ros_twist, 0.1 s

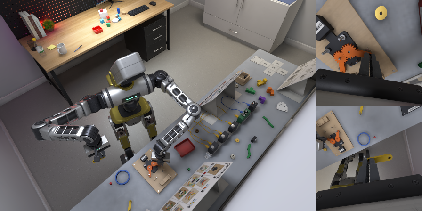R 370 -259 347, 0 0 -100, 10 -99 0, 4. L 424 35 48, 1 -1 -100, 52 85 0, 4. Base. Camera 923 -156 1303, -58 23 -78, 42 90 -5

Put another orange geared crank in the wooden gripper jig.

right_twist: {linear: {x: 0.000, y: 0.000, z: 0.000}, angular: {x: 0.00, y: 0.00, z: 0.00}}
right_gripper: {position: 0.000}
left_twist: {linear: {x: 0.000, y: 0.000, z: -0.034}, angular: {x: 0.00, y: 0.00, z: 0.00}}
left_gripper: {position: 0.000}
cmd_vel: {linear: {x: 0.000, y: 0.000}, angular: {z: 0.00}}
